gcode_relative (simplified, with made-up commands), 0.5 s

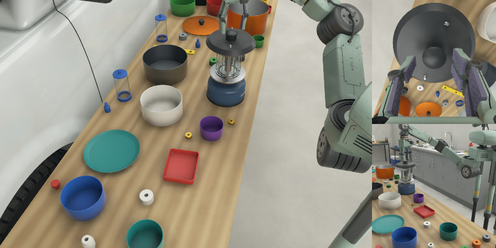R 744 -154 308, 1 0 -100, 51 86 0, 60. Base. Camera 108 636 847, 52 -47 -71, -68 -74 -1

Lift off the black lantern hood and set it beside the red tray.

G91 G1 X0.9 Y0.0 Z-19.0
